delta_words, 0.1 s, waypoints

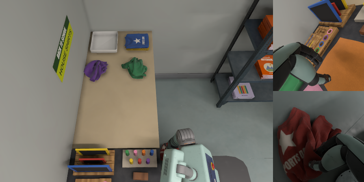R 282 2051 489, -48 88 -2, 86 48 16, 7, tips 13 26 105, 18 46 106, 3 46 106. L 19 1157 -29, 0 100 1, 97 0 -26, 35, tips 13 -15 105, 18 -63 106, 4 -63 105. Base. Camera 2129, -1 86 52, 100 1 0

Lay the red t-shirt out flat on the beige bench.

R tipaway 0 close 7t500504500i500495500m500496500 L right 0 tipaway 0 open 1t500500500i500500500m500500500 B501500500
